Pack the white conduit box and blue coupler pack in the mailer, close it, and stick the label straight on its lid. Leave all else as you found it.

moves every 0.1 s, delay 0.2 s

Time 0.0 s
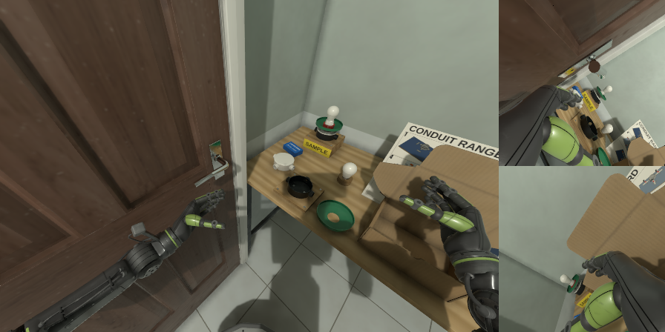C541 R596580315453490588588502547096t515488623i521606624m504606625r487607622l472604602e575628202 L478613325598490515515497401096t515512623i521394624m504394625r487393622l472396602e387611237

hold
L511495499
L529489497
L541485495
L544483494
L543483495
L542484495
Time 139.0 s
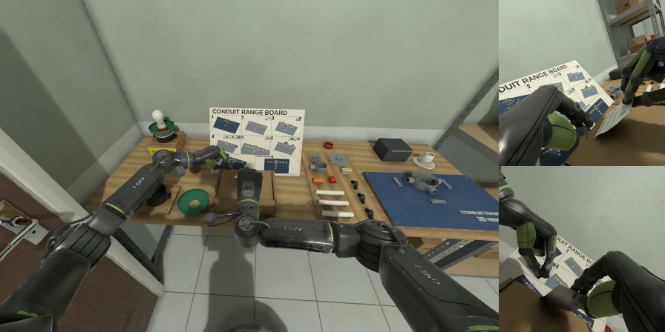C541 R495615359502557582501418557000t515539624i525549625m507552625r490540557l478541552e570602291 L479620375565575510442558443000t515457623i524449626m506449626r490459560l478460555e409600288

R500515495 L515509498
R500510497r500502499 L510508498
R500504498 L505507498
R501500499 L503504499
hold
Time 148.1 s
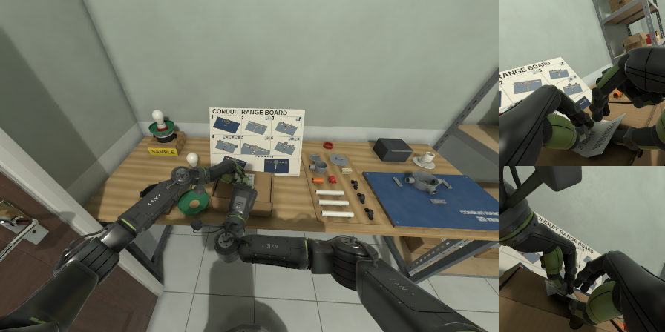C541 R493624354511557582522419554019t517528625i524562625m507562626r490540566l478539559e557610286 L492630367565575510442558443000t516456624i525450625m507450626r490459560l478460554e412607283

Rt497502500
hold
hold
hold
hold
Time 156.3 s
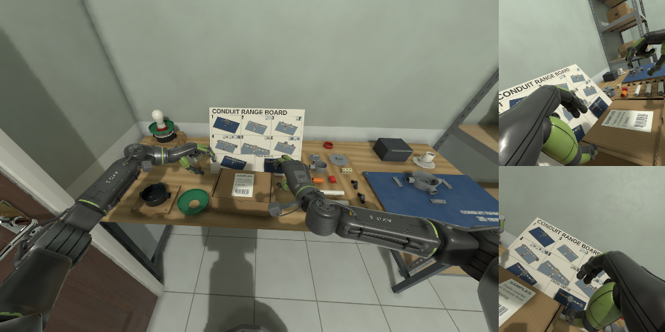C541 R526605352477572566497432573049t515515625i523579625m506579626r490540566l479539559e608585278 L458613373566575503437557448050t515486624i524421625m506421625r490460566l479461559e401595286

R503498497
hold
hold
L500499498
hold
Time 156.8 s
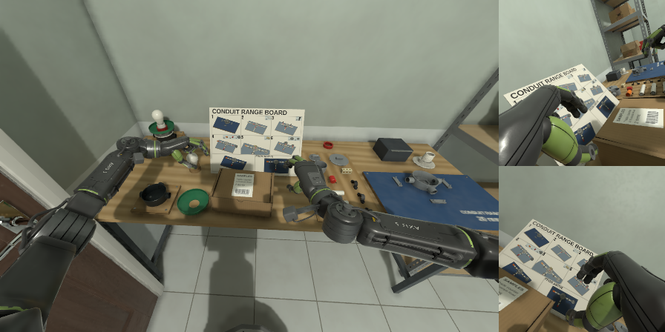C541 R531602348477572565497432574049t515515625i523579625m506579626r490540566l479539559e615581272 L452611377566575503437557448050t515486624i524421625m506421625r490460566l479461560e403590291

R500498497 L500499498
hold
hold
R501499499
hold
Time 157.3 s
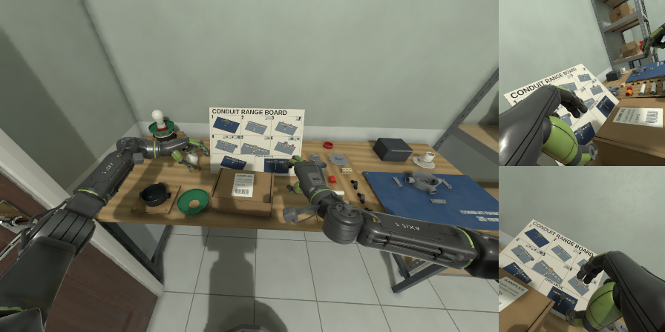C541 R530602347477572565497432574049t515515625i523579625m506579626r490540566l479539559e615581272 L452611377565576503437557448050t515486624i524421625m506421625r490460566l479461560e403590290

hold
hold
hold
hold
hold
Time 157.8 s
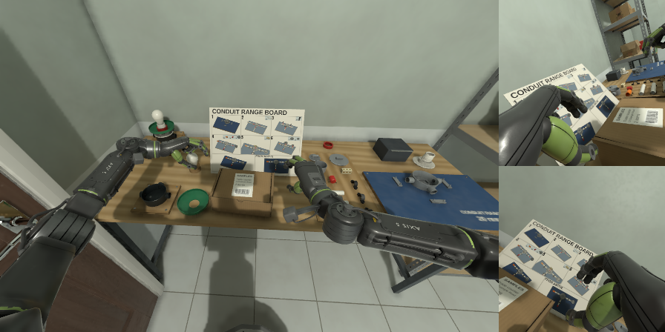C541 R531602347477572565497432574049t515515625i523579625m506579626r490540566l479539559e615581271 L452611377565576503437557448050t515486624i524421625m506421625r490460566l479461560e403590290

hold
hold
hold
hold
hold
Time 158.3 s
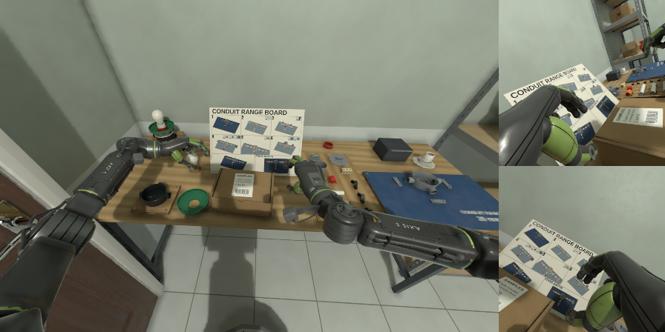C541 R531602347477572565497432574049t515515625i523579625m506579626r490540566l479539559e615581271 L452611377565576503437557448050t515486624i524421625m506421625r490460566l479461560e403590290

done
